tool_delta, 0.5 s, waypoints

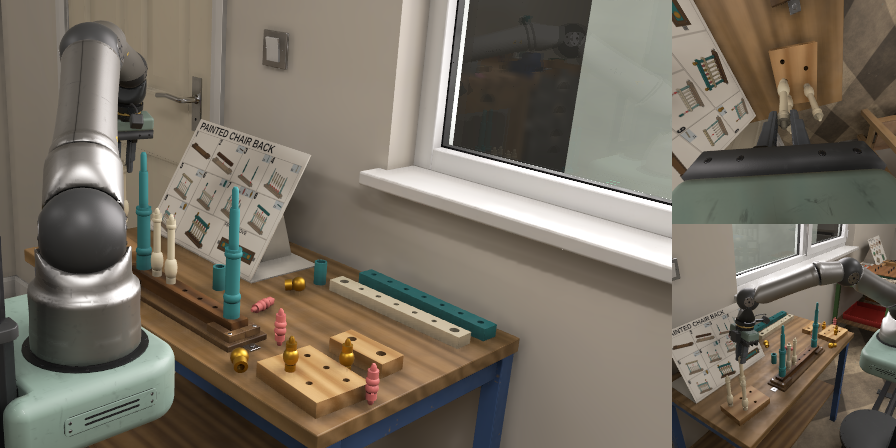R -435 452 1709, -11 98 18, -84 1 -54, 17. Base. Camera 657, 2 31 95, 100 -7 0

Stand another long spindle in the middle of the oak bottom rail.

R609469448487504440483 B500500500
